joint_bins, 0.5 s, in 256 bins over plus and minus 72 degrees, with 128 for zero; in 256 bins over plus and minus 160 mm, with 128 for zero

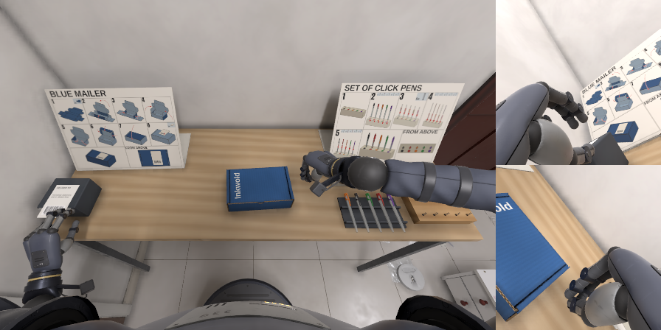R joints 70 64 -100 126 26 -46 64, 463 -183 132, 10 4 -99, 91 41 11, 0, tips 15 42 124, 24 50 126, 6 50 125, -10 40 60, -21 40 54. L joints -48 33 17 96 41 45 2, 340 505 104, 89 17 -43, -42 -10 -90, 27, tips 15 -25 124, 24 -68 125, 6 -67 125, -10 -40 66, -21 -39 59. Torso joints 770. Base. Head 0 54. Camera 123 0 671, 58 0 -81, 0 -100 0

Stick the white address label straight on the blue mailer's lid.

128 128 128 128 128 128 128 0 128 128 128 128 128 128 128 128 128 128 129 129 127 128 128 153 146 112 64 113 181 170 71 128 128 128 128 128 128 128 128 128 128 128 128 128 128 128 128 128 128 128 128 128
